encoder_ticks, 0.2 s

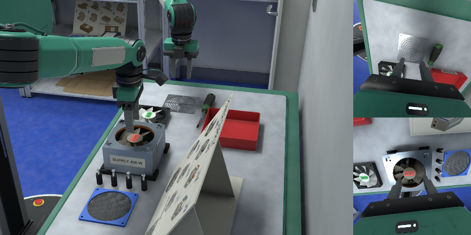R joints 104 37 -113 116 -87 72 71, 505 -141 146, 1 0 -100, 8 -100 0, 58. L joints 92 46 -101 107 88 -80 -30, 563 220 128, 0 0 -100, 100 0 0, 42. Torso joints 681. Base. Camera 860 -1146 795, -19 84 -52, 98 22 0
3227,2473,757,3366,1054,2862,2859,58,3089,2574,894,3260,3049,1140,1711,42,681,0,0,2048

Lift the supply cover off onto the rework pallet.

3205,2458,750,3358,1032,2844,2916,58,3089,2574,894,3261,3048,1141,1712,42,681,0,0,2048
